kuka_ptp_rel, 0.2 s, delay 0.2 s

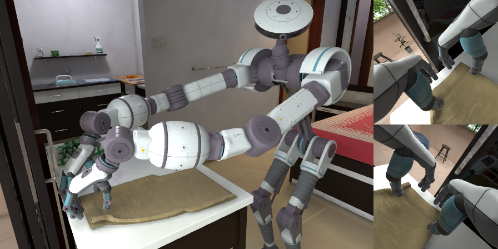R joints 103 13 -68 40 70 -57 7, 1034 -63 903, -9 10 -99, 95 32 -6, 58, tips 21 19 153, 30 97 154, 6 97 154. L joints 96 7 -41 39 47 -64 3, 1037 45 906, -8 -12 -99, -95 31 5, 57, tips 21 -19 153, 30 -96 155, 6 -96 154. Torso joints 437. Base. Camera 1151 805 1394, -50 -81 -30, -84 54 -3

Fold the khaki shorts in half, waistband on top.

R: PTP_REL {A1 0.00, A2 -0.10, A3 0.02, A4 -0.16, A5 -0.01, A6 0.03, A7 -0.06}
R: GRIP(57.4)
L: PTP_REL {A1 -0.02, A2 -0.10, A3 0.01, A4 -0.17, A5 -0.03, A6 0.13, A7 -0.05}
L: GRIP(56.8)
